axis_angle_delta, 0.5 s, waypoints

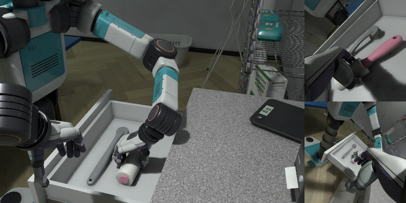R 380 -301 1013, -1 0 -100, -24 97 0, 70, tips 15 5 122, 21 90 122, 4 90 123, -12 90 120, -28 90 104. L 383 -12 788, 0 0 -100, 99 14 0, 47, tips 15 -14 122, 22 -76 123, 4 -76 123, -12 -77 120, -27 -74 108. Camera 758 -618 1433, -39 77 -51, 89 45 -1

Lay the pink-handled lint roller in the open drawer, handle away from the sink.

right gripper: 7.0; thumb: 0.0 0.0 0.0; index: -0.1 0.0 0.0; middle: 0.0 0.0 0.0; ring: 0.0 0.0 0.0; little: 0.0 0.0 0.0
left position: 0.0 0.0 -0.1; rotation: 0.89 0.46 0.05 0.1; gripper: 5.4; thumb: 0.0 0.5 0.0; index: 0.0 -0.5 0.0; middle: 0.0 -0.5 0.0; ring: 0.0 -0.5 0.0; little: 0.0 -0.5 -0.1
